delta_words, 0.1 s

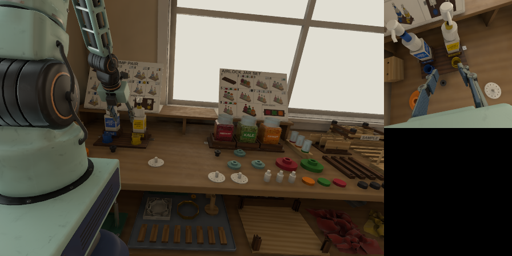R -281 264 787, -1 83 56, 100 0 3, 60. Base. Camera 1289, 3 35 94, 100 -8 0

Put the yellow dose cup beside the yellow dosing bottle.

done
